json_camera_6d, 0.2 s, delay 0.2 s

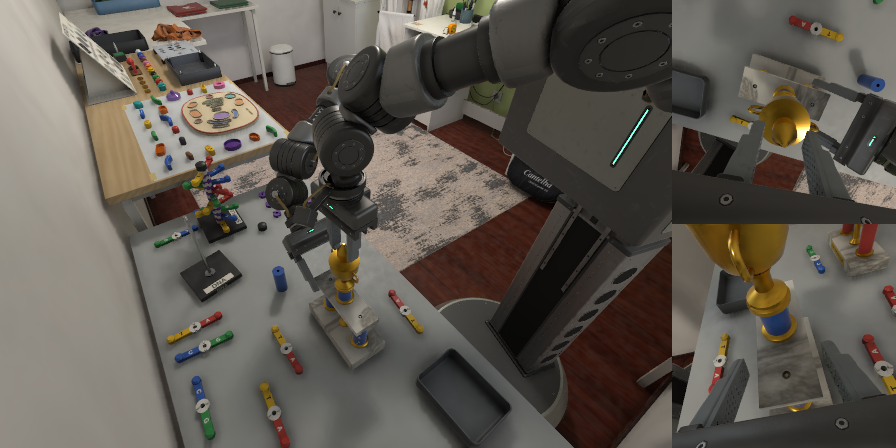R -11 115 725, 47 88 -10, -83 40 -38, 72. L 14 39 592, 3 72 69, -62 -53 58, 38. Camera 727, -3 -72 -69
{"right": {"position": [-0.011, 0.115, 0.725], "rotation": [0.291, -0.263, -0.920, -0.834, 0.401, -0.378], "gripper": 0.072}, "left": {"position": [0.014, 0.039, 0.592], "rotation": [-0.782, 0.449, -0.433, -0.623, -0.529, 0.576], "gripper": 0.038}}

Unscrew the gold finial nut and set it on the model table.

{"right": {"position": [-0.001, 0.131, 0.724], "rotation": [0.291, -0.263, -0.920, -0.835, 0.399, -0.378], "gripper": 0.040}, "left": {"position": [0.015, 0.048, 0.601], "rotation": [-0.779, 0.450, -0.436, -0.626, -0.528, 0.574], "gripper": 0.010}}
